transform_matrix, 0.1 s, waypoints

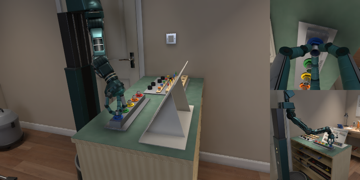R 460 -438 936, 1 0 -100, -97 24 -1, 17, tips 0 -17 151, 15 8 151, -15 9 151. Base. Camera 905 -1141 1332, -41 85 -33, 91 42 -7
matrix: -0.239 -0.971 0.011 0.460 -0.971 0.239 0.003 -0.438 -0.006 -0.010 -1.000 0.936; gripper: 0.017; thumb: 0.000 -0.017 0.151; index: 0.015 0.008 0.151; middle: -0.015 0.009 0.151
base: 0.000 0.000 0.000

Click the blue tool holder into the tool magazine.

matrix: -0.238 -0.971 0.004 0.460 -0.971 0.239 0.008 -0.437 -0.009 -0.002 -1.000 0.924; gripper: 0.015; thumb: 0.000 0.008 0.136; index: -0.017 -0.009 0.127; middle: 0.017 -0.010 0.127
